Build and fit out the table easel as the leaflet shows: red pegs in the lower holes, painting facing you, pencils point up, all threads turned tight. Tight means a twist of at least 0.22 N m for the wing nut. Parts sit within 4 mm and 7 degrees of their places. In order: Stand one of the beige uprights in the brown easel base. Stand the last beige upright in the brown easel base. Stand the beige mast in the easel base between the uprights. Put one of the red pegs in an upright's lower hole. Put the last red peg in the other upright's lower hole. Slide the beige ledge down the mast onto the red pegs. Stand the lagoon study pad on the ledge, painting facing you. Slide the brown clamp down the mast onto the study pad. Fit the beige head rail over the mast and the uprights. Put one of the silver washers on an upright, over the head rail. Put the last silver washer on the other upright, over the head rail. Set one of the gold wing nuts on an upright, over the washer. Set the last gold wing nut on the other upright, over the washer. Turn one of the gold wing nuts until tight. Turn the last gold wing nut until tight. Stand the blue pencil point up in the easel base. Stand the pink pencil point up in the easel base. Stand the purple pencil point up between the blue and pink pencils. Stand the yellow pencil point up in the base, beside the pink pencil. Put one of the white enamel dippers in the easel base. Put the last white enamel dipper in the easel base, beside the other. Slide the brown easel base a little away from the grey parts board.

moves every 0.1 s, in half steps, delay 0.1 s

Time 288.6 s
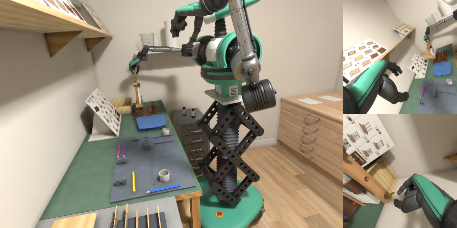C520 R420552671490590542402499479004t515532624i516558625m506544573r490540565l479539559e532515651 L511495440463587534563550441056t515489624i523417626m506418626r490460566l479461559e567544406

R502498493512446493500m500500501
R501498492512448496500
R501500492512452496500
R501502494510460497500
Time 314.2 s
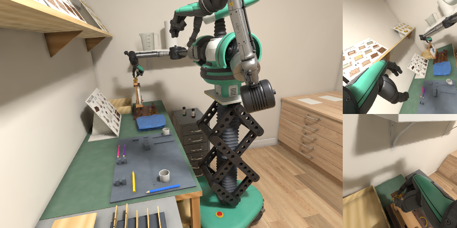C520 R421559670457586526562508578004t516533624i516561625m506544575r490540566l479539560e509517639 L511495440463587534563550441056t515489624i523417626m506418626r490460566l479461559e567544406

R496486508488388471500i500501501
R489486506491388462500
R486486505500388453500
R487486502509388448500e477488490
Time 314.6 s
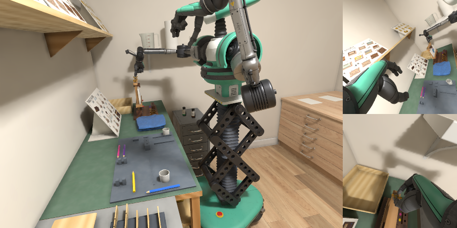C520 R421557671473596489493509599006t515532624i516562626m506544575r490540566l479539560e522516648 L511495440463587534563550441056t515489624i523417626m506418626r490460566l479461559e567544406

R488488497522388449500e468486484
R487490492531388452500
R492496489539388459500
R496498488545388467500
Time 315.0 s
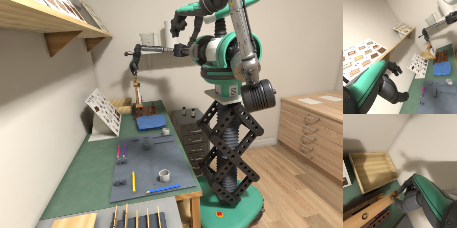C520 R420555670517598506422510561006t515532624i516562626m506544575r490540566l479539560e515514644 L511495440463587534563550441056t515489624i523417626m506418626r490460566l479461559e567544406

R502500489547390480500
R507502490544390489500
R511502492536388498500
R514502495525390504500
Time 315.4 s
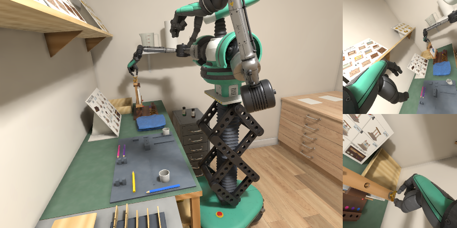C520 R420555670506589546401511492006t515532624i516562626m506544575r490540566l479539560e525515649 L511495440463587534563550441056t515489624i523417626m506418626r490460566l479461559e567544406

R513502500515396506500
R511504504505404504500
R505512504500428503500
R501522502497464502500
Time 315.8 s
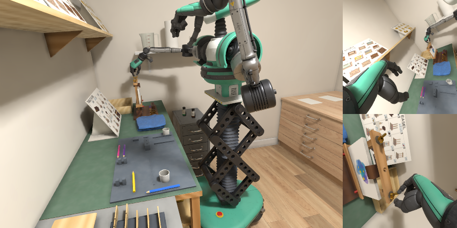C520 R421556670473585545425511434006t515532624i516562626m506544575r490540566l479539560e532515652 L511495440463587534563550441056t515489624i523417626m506418626r490460566l479461559e567544406

R501526502
hold
R500502500
Rt500500501
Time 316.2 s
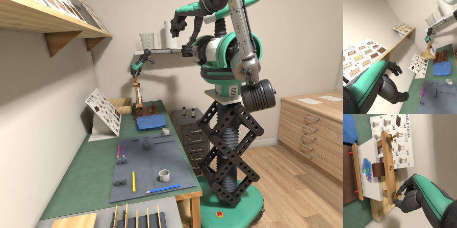C520 R421559670471586543428510431006t515532624i516562626m506544575r490540566l479539560e532515652 L511495440463587534563550441056t515489624i523417626m506418626r490460566l479461559e567544406

hold
R500500500500508500500
R496500498499536498500
R495500496499568498500
R492498496495590496500t500501499
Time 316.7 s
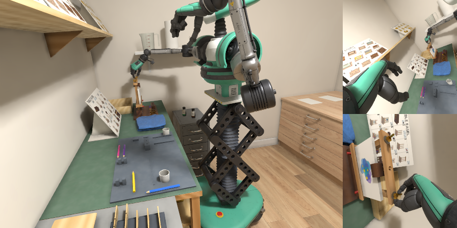C520 R421559670478586546418510443007t515531625i516562626m506544575r490540566l479539560e532516651 L511495440463587534563550441056t515489624i523417626m506418626r490460566l479461559e567544406

R490498500488604497500
R488498504476610498500e436496478
R490498510467614502500e431490471
R495494514460614510500t502502499i500499499
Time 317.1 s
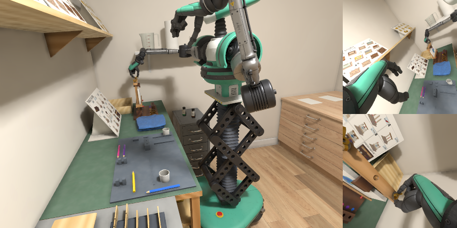C520 R420559670512591539401509509008t514531624i516563626m506544575r490540566l479539560e521515647 L511495440463587534563550441056t515489624i523417626m506418626r490460566l479461559e567544406

R500496513454612519500t502502500
R504496512454612532500t502503500i499499499
R510498510458612541500
R513498508469610548500
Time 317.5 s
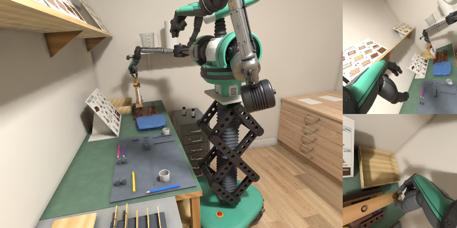C520 R420559671510599496434510574007t515531625i515562625m506544575r490540566l479539560e518515645 L511495440463587534563550441056t515489624i523417626m506418626r490460566l479461559e567544406

R515500504479610553500i500498500
R513502498491612552500
R511504494499612548500
R507504490506612538500
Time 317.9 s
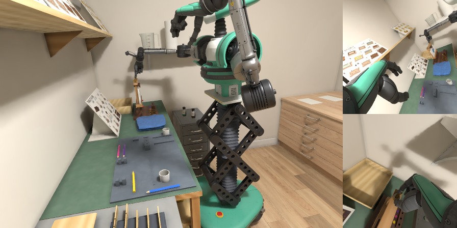C520 R421559671472596490491508599006t515532624i515562625m506544575r490540566l479539560e523516648 L511495440463587534563550441056t515489624i523417626m506418626r490460566l479461559e567544406

R503504490510612530500e433506463
R497502490509604518500e408504444
R494500492506594508500i499500500e398500426
R495500494503580500500
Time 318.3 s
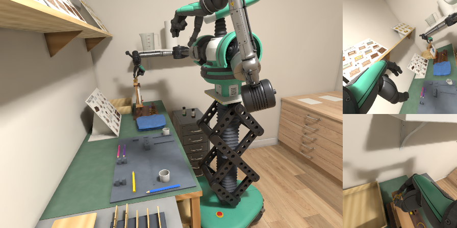C520 R421559670457586528566509575005t515532624i515561625m506544575r490540566l479539560e507517638 L511495440463587534563550441056t515489624i523417626m506418626r490460566l479461559e567544406

R498498497502526499500
R504494502500466500500
R510492510498424497500
R508490511491404492500t500499500
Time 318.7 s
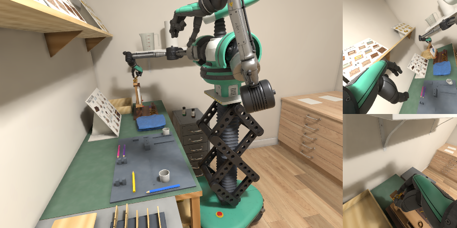C520 R420559670462586534575508565005t515533624i515562625m506544575r490540566l479539560e505517636 L510495440463587534563550441056t515489624i523417626m506418626r490460566l479461559e567544406

R503488510488392481500
R496486508489388468500i500501500
R489486506493388460500
R485486504501388452500
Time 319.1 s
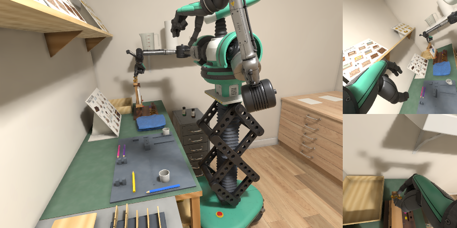C520 R421557671465594495508508599006t516532624i515562625m506544575r490540566l479539560e522516648 L511495440463587534563550441056t515489624i523417626m506418626r490460566l479461559e567544406

R486488501512388449500e472488489
R485490496522388449500e464486482
R490492493533388453500
R493494488542388459500
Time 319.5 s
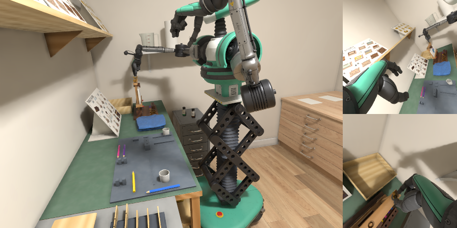C520 R420555671507600494439510578006t516532624i515562625m506544575r490540566l479539560e516514645 L511495440463587534563550441056t515489624i523417626m506418626r490460566l479461559e567544406

R498496487547390470500
R502500489548390481500
R508502491543388491500
R512502493534388499500
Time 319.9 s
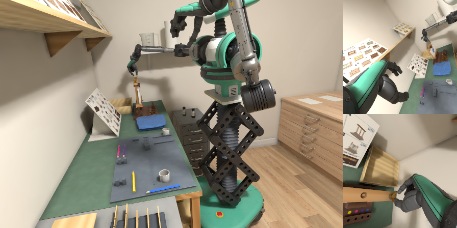C520 R420555670515592537402510517006t516532624i515562625m506544575r490540566l479539560e522515648 L511495440463587534563550441056t515489624i523417626m506418626r490460566l479461559e567544406

R512502496524390505500
R511504502511398504500
R510506503502406503500
R505514504500436503500
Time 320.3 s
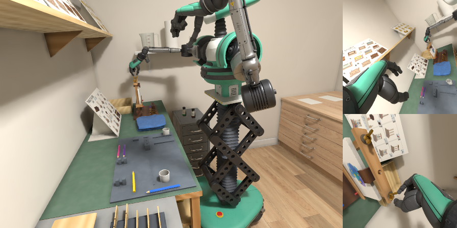C520 R421555670485585550412511454006t516532624i515562625m506544575r490540566l479539560e531515651 L511495440463587534563550441056t515489624i523417626m506418626r490460566l479461559e567544406

R502526503
R501524502497494500500
hold
hold
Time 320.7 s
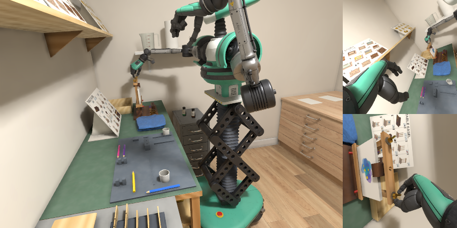C520 R421559670471585543428510431006t515532624i515562625m506544575r490540566l479539560e532516652 L511495440463587534563550441056t515489624i523417626m506418626r490460566l479461559e567544406

hold
R497502500500534500500
R493502498499570498500
R489500496496592498500
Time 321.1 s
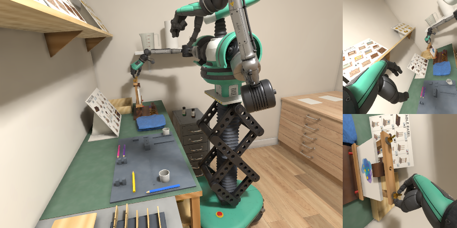C520 R421560670477586546419510442006t515531624i515562625m506544575r490540566l479539560e532516652 L511495440463587534563550441056t515489624i523417626m506418626r490460566l479461559e567544406

R489498498488602497500i500499500
R488496504476610498500e437494479
R490496510467614502500
R494494512460614510500
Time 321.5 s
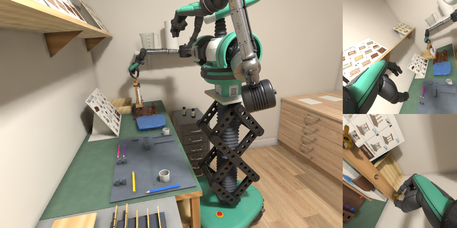C520 R420560670511591539401509507007t514531625i516562626m506544575r490540566l479539560e521515647 L511495440463587534563550441056t515489624i523417626m506418626r490460566l479461559e567544406

R500498513456614518500t501502500
R505496514456612531500
R508498511458612541500
R513498508467610549500t501503499
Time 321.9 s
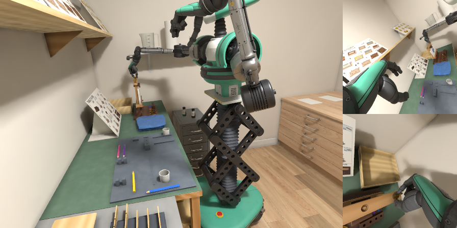C520 R420559671511599498432509573007t514531625i516562626m506544575r490540566l479539560e517515645 L511495440463587534563550441056t515489624i523417626m506418626r490460566l479461559e567544406

R515500504477610552500
R514502499488610551500i499499500
R511504494499612548500t501502500
R507504490505612541500e466504485
